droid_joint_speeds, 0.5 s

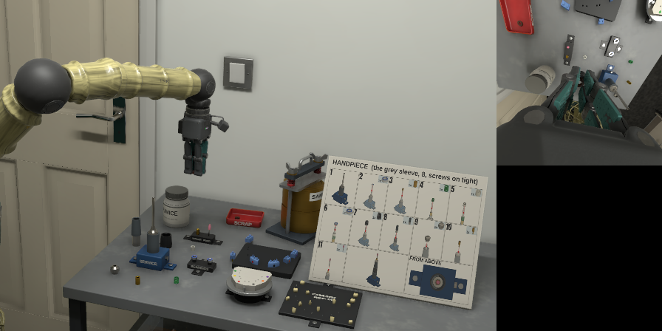R joints 142 26 48 92 -44 -80 73, 742 -113 240, -2 0 -100, -48 -88 1, 10. Torso joints 510. Base. Camera 562 -1902 896, 17 93 -34, 99 -16 5

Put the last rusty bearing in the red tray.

[-0.33, -0.35, 0.08, -0.54, 0.02, -0.03, -0.20, 1.00, -0.001, 0.000, 0.000, 0.000]
